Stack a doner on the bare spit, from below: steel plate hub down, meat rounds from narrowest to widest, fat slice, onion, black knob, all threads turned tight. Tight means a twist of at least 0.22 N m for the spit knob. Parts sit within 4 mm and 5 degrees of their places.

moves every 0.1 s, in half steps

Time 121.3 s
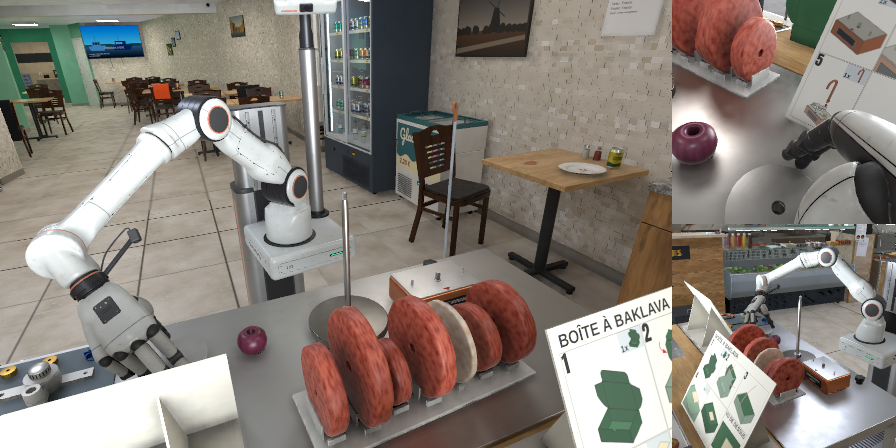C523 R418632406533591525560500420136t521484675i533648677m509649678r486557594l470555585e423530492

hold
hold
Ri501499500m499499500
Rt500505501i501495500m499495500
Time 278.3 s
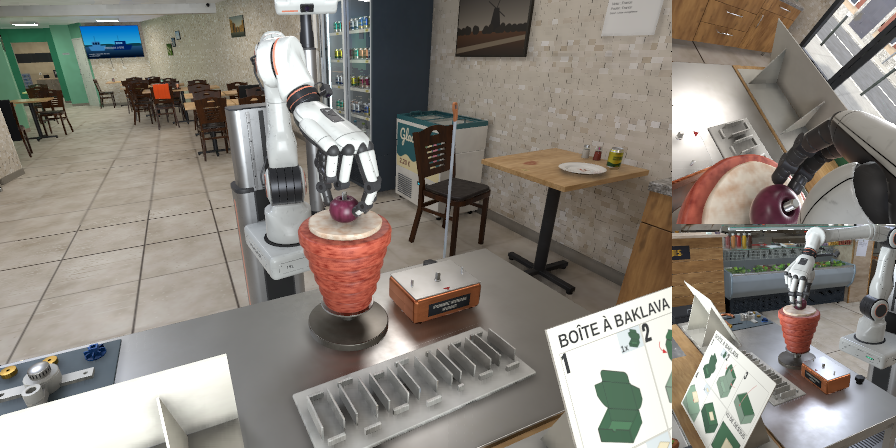C523 R504566438498600495579498438062t521523677i534606678m508606678r486561580l469559572e456502559

Rt500488500i500514500m500514500r500496505l500498504
Rt500492500i500511500m500511500r500500507l501497508
Rr500499505
Rl501500504
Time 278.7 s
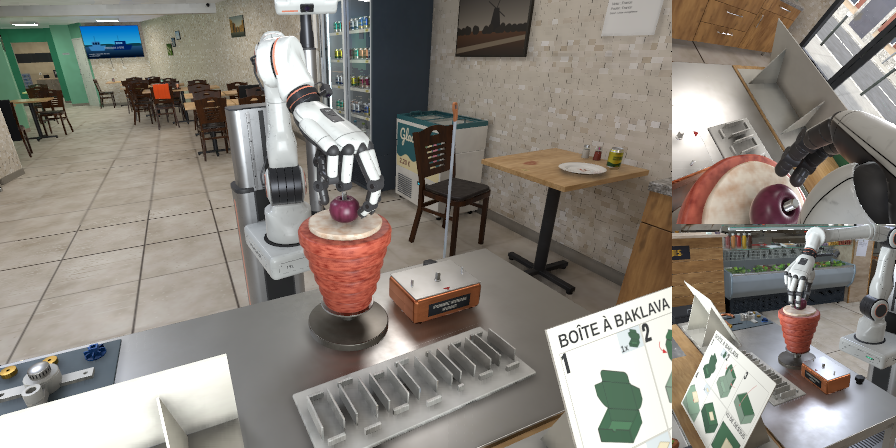C523 R504566438498600495579498438084t521514677i534619678m508619678r486558588l469556581e456502559

Rr500500503l501500503
Rr500500503
Rr500500503l500500503
Rr500500503l500500502
Rr500500503
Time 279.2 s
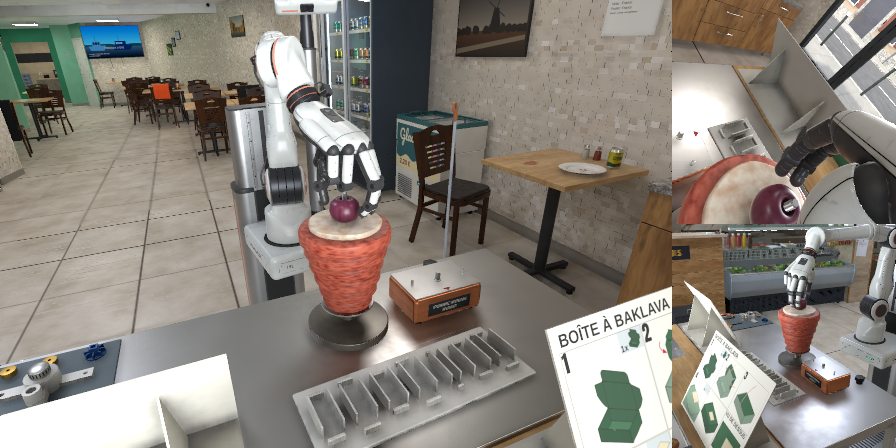C523 R504566438498600495579498438084t521514677i534619678m508619678r486558592l469556584e456502559

hold
R498484502
R500458502
R501430506t500506500i500495500m501494500
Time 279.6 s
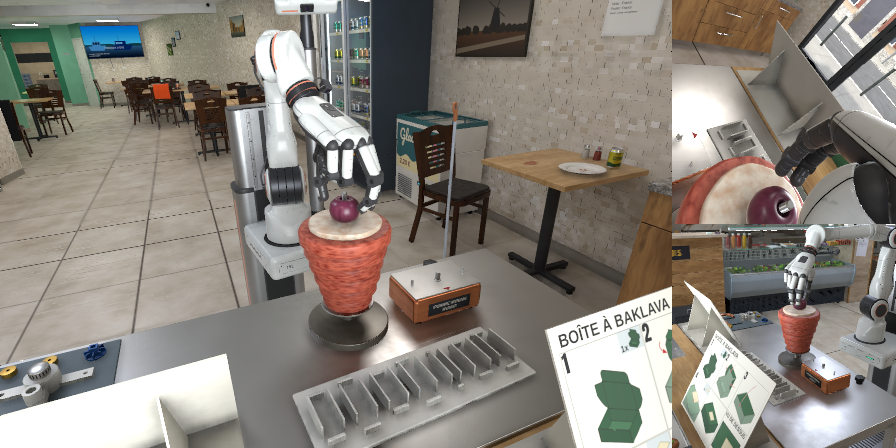C523 R504562438498600495579498438084t521514677i534619678m508619678r486558594l469556585e455502559

R505412511500496500500t500511500i500490500m501489500
R514430518502486500500t500504500i500495500m500494500
R528478528502474502500t500504499i500498499m500498499r500500499l501500499
R540520534502466502500t501500500i500497500m500497500r500499500l501500500
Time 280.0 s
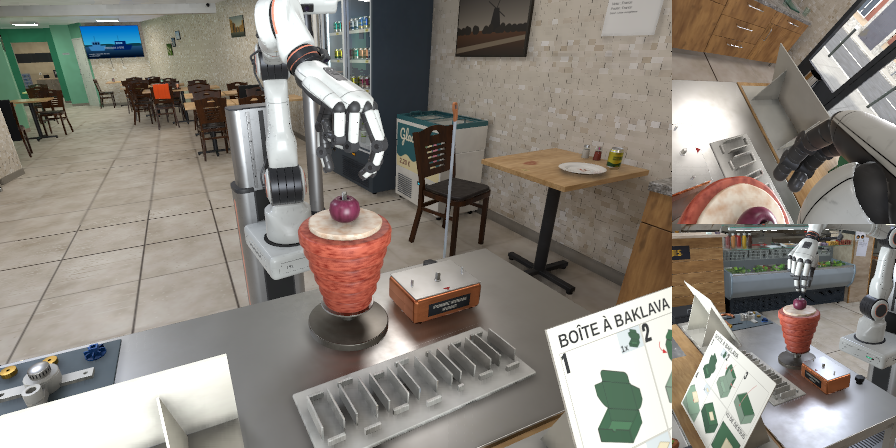C523 R507549442498600494585499447069t521521676i534612678m509611678r486558594l470556585e455502558

R541536538502462500500t500503500i500495500
R539538538504462499500i500499500m500499500
R539538536504462499500t500509499i500497499m500497499r500501497l500500498
R539538536504464501500t500499500i500499500m500499500r500501500l500499500
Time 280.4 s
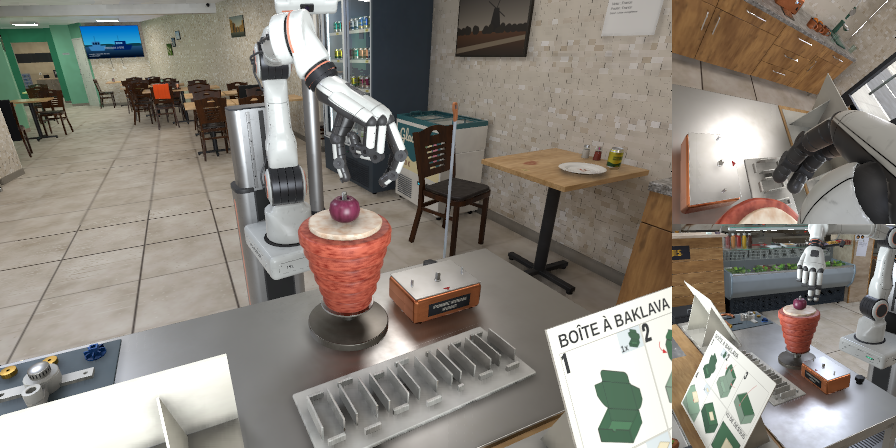C523 R516557450499600495596500472061t521526676i534608678m509608678r486557593l470556584e455502556

R539538538502464500500t500504500i500496500m500496500r500500499l500500499
R539538538502464498500t500498500i500500501m500501500r500500501l500500501
R539538536502464498500i500501500r500500501
R539538536504464501500t500498500m500502500
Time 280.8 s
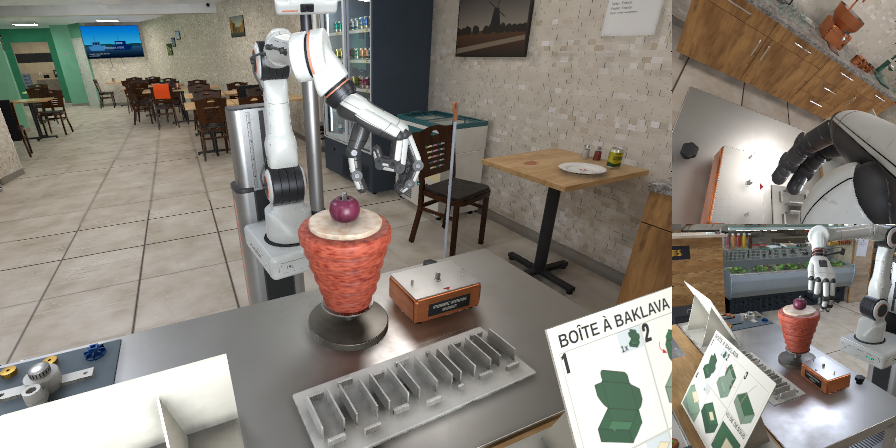C523 R525565458499600495600500499059t521526676i534607678m509607678r486557593l470555584e456502553

R537538535504462501500
R539538536504462499500
R539536536502464498500
R539536536502464500500
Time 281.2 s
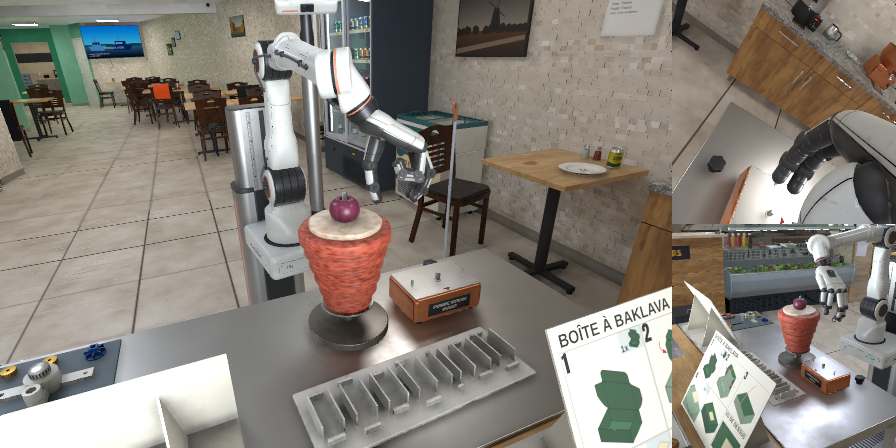C523 R533573466500600496596501527060t521526676i534607678m509607678r486557594l470555585e458501547

R537538537502464500500
R537538535504464501500
R537536535504464499500
R539536536502464498500
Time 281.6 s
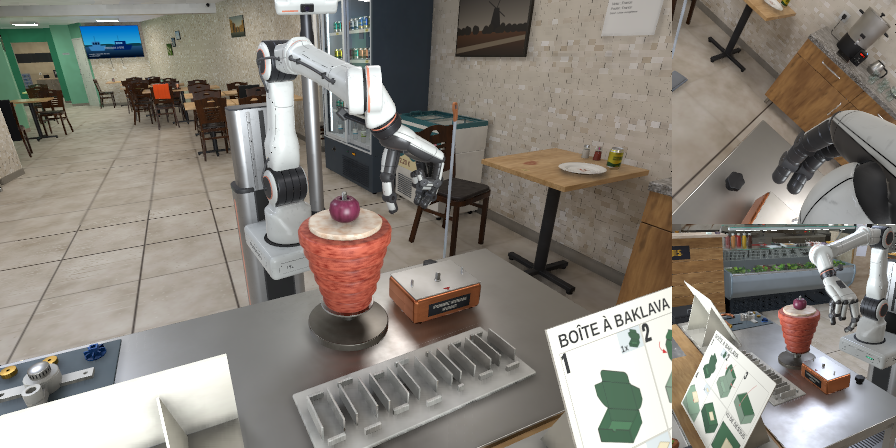C523 R542581474500600498585501552060t521526676i534607678m509607678r486557594l470555585e462502540

R539536536502464498500
R537534535502466500500
R537536535502466500500
R537536535502464500500
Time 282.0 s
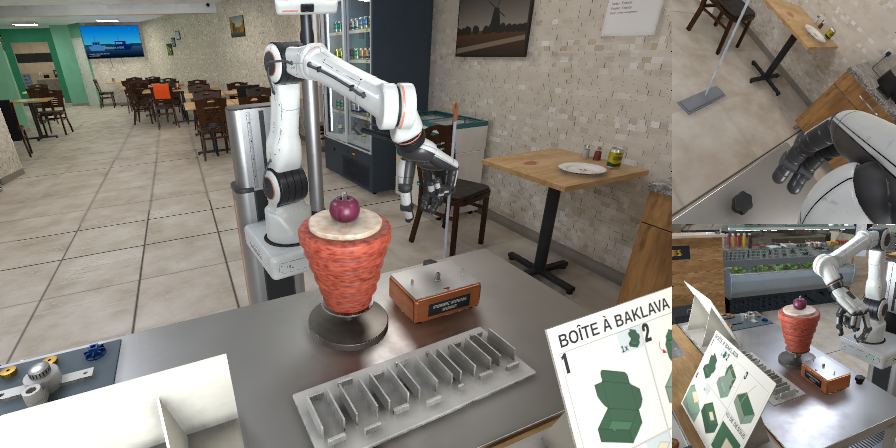C523 R550589482500600498568501573060t521526676i534607678m509607678r486557594l470555585e469503534

R539536536502464500500
R537540535504464501500
R535546535504466499500
R528552528502474498500
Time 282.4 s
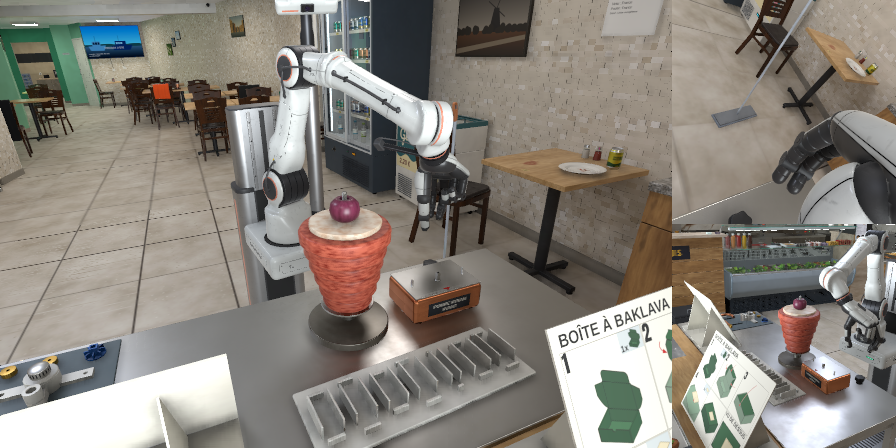C523 R559599490500600500546500589060t521526676i534607678m509607678r486557594l470555585e478506528

R516552516500484498500
R505540505
R498518500
hold
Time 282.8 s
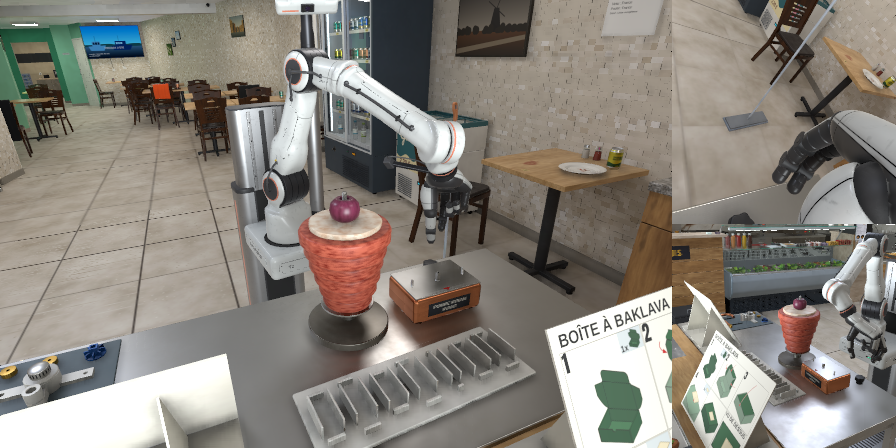C523 R562607492500600500539500592060t521526676i534607678m509607678r486557594l470555585e482508525

R496496501
R498496502500500500500
hold
hold
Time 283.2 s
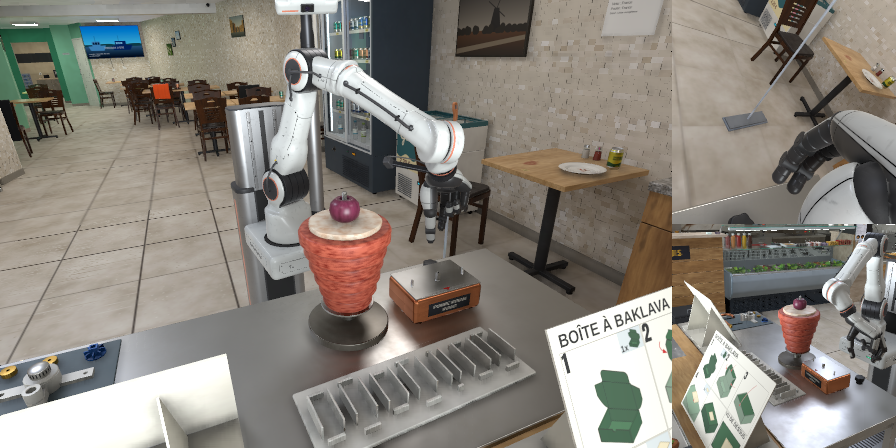C523 R561607492500600500539500592060t521526676i534607678m509607678r486557594l470555585e482508525

hold
hold
R494498499
hold
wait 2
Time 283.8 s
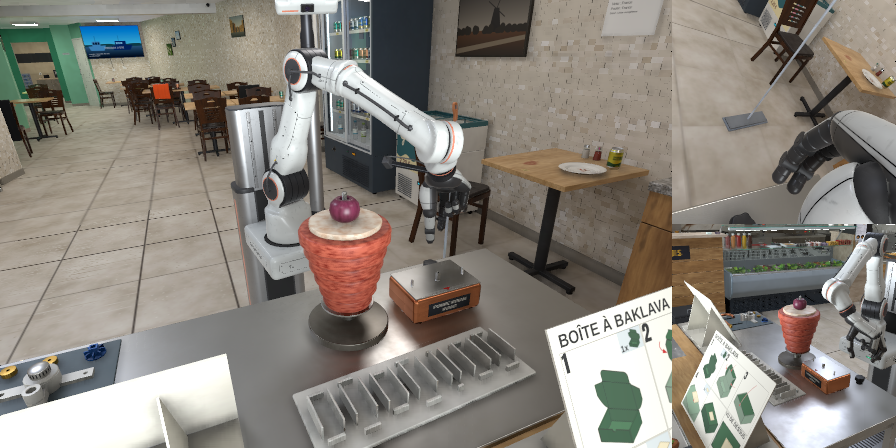C523 R561607492500600500539500592060t521526676i534607678m509607678r486557594l470555585e482508525

R498518502
R499540504
R499564504
R498574502
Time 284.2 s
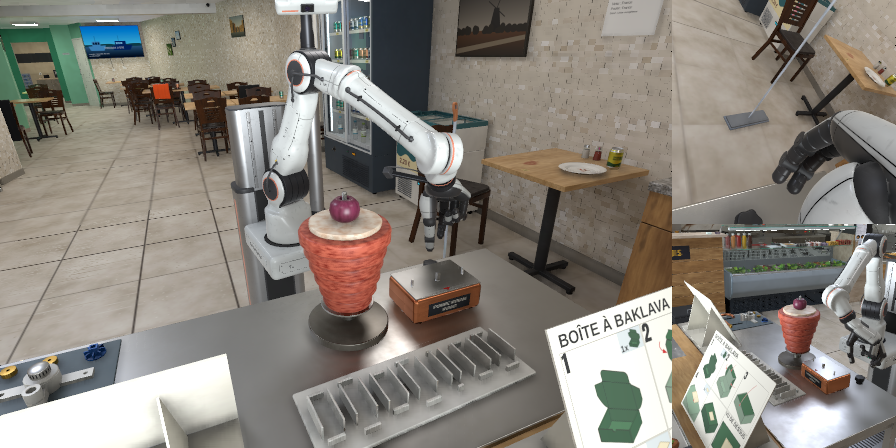C523 R561613492500600500539500592060t521526676i534607678m509607678r486557594l470555585e484509524

R496576501
R498566502500500498500
R498550502
R498534500
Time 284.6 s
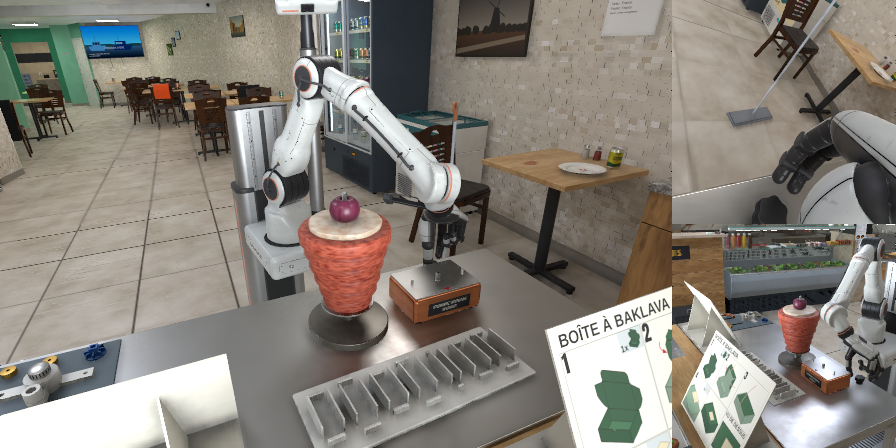C523 R561630492499600501540500592060t521526676i534607678m509607678r486557594l470555585e489512519

R496516499
hold
R498498502
Rt500503500i500498500m500498500
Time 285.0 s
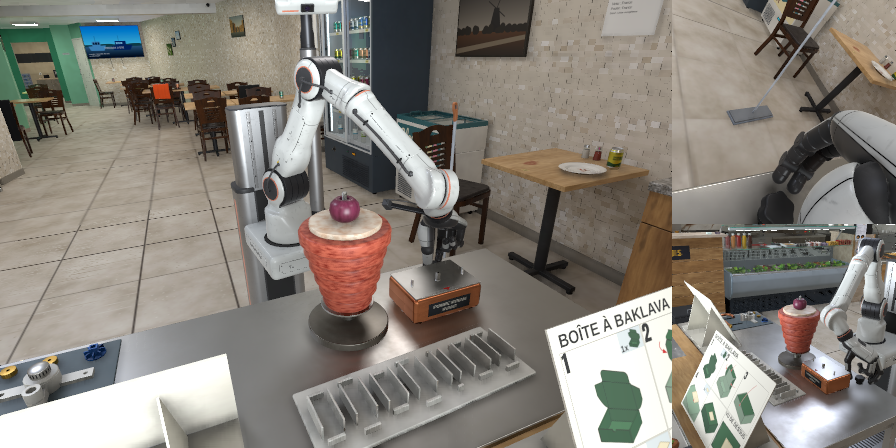C523 R561632492500600500540500592060t521526676i534607678m509607678r486557594l470555585e489512519

Rt500505500i500495500m500495500
hold
Rt500504500i500495500m500495500
Rt500503500i500496500m500495500
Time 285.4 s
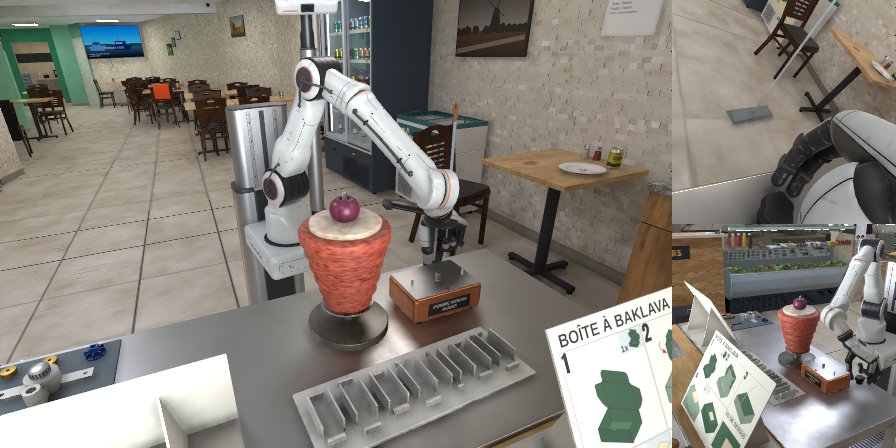C523 R561632492500600500540500592050t521531676i534602678m509602678r486557594l470555585e489512519

Rt500503500i500496500
Rt500503500i500496500m500495500
Rt500503500i500496500m500496500
Rt500503500i500496500m500495500
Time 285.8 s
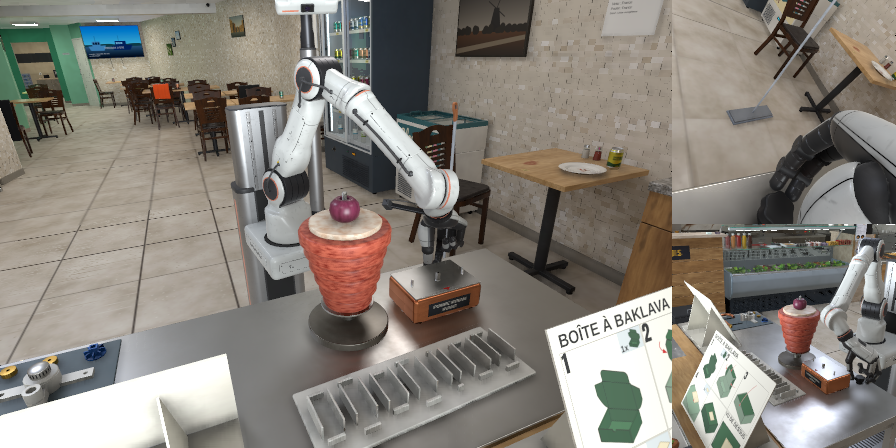C523 R561632492500600500540500592041t522534676i534596678m509596678r486557594l470555585e489512519

Rt500503500i500496500m500495500
Rt500504500i500496500m500496500
Rt500499500i500501500m499500500
Rt500506499i499498499m500498499r500500499l501500499
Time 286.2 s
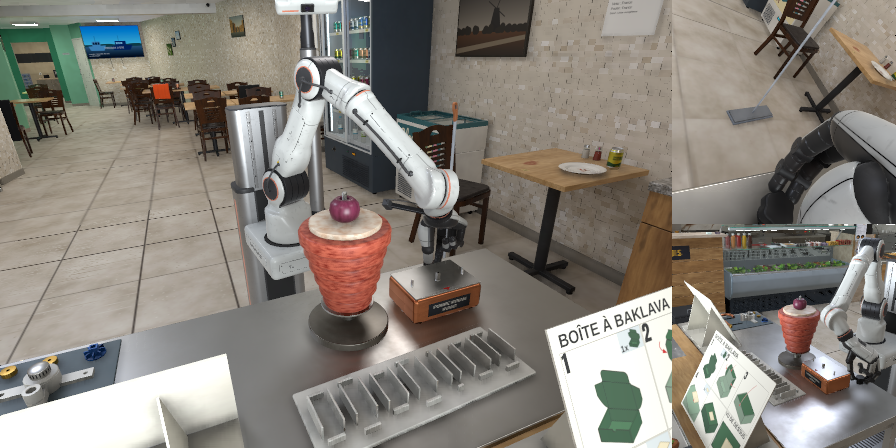C523 R561632492500600500540500592037t522535677i534594678m509592678r486557594l470555585e489512519

Rt501513497i499495498m500495498r500500496l501501496
Rt501517496i499492498m500492497
Rr500500496l501501496
Ri499491498m500492497r500500496l501501497
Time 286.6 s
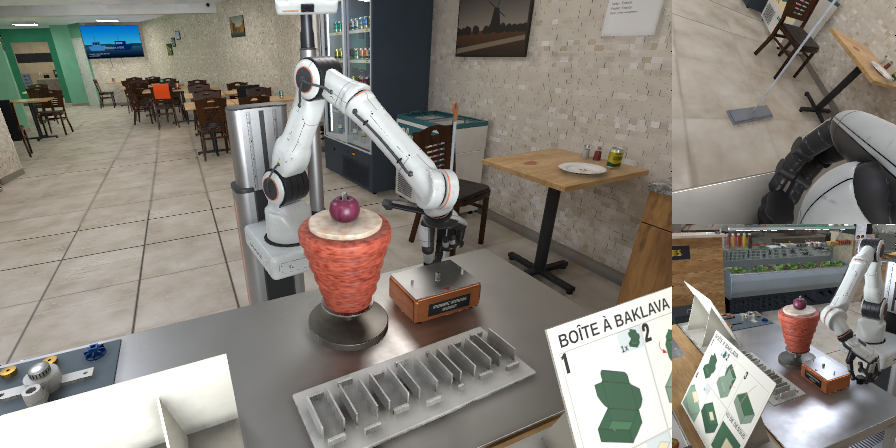C523 R561632492500600500540500592033t522538676i534593678m509592677r486557589l470557580e489512519

Rr500500496l501501497
Rt501516496r500501496l500501497
R498494500r499501496l500500497
R498478500r499501496l500501497
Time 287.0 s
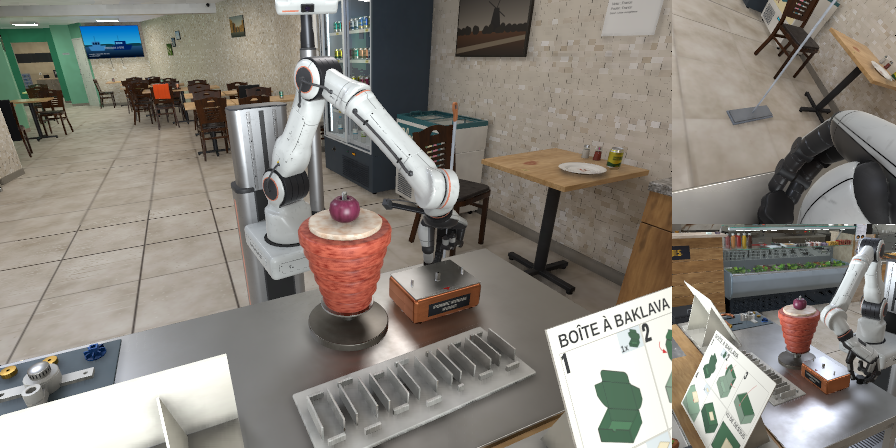C523 R561632492500600500540500592033t521538676i534593678m509592677r486558584l470558576e489512519

R496458499
R494434499r500501497l500501497
R492418497500502500500
R485408490500506502500r500502498
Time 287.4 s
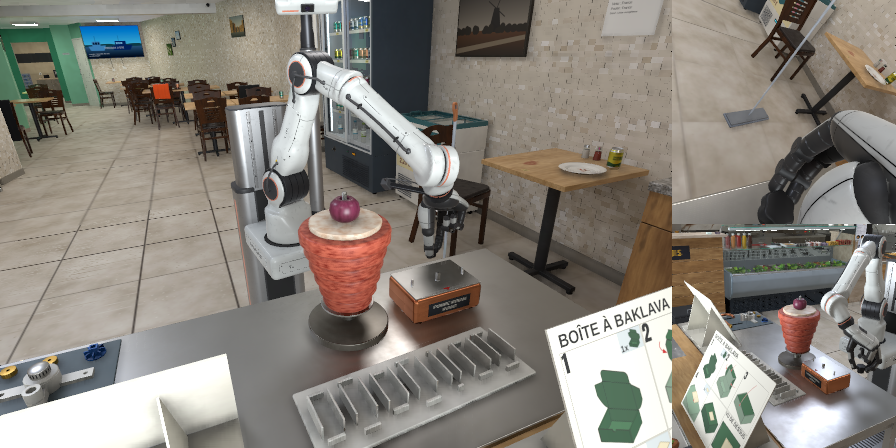C523 R560617492501600500540500591033t521538676i534593678m509592677r486559580l469559572e484509523

R474404480500510502500
R462408466502514500500
R451416457502516500500
R446424452502520502500
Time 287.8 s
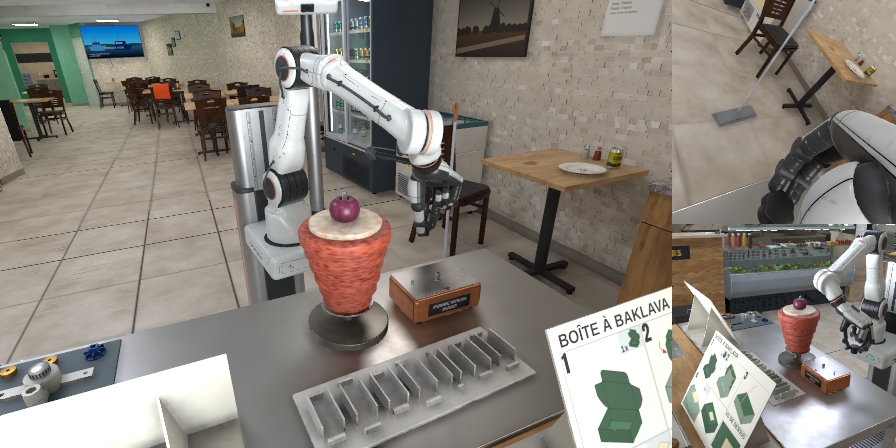C523 R554600485501600500548499588033t521538676i534593678m509592677r486560580l469559572e476506527

R444426450499522504500
R443426448499522504500
R443428448500520502500
R443428448500520502500
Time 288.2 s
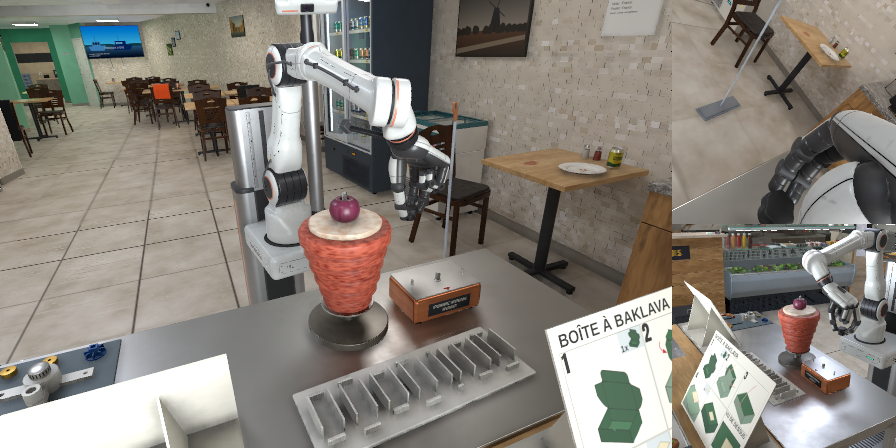C523 R541582472501600500563499578033t521538676i534593678m509592677r486560580l469559572e470504530

R443428448500522502500
R442430450500522502500
R442428450499522504500
R441428447499522504500
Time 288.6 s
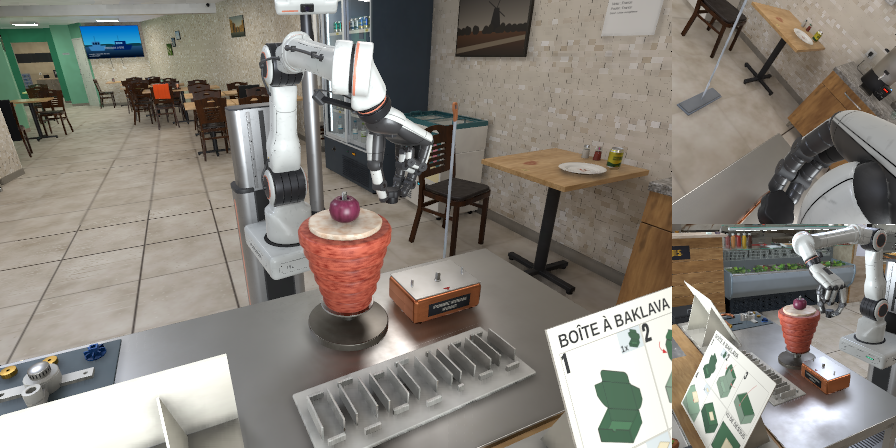C523 R529567461501600500575499566033t521538676i534593678m509592677r486560580l469559572e466504530

R443430448500522502500
R441432445500522502500
R441434445500522502500
R439436445500522502500t502516496m499492497r499501499l500501500
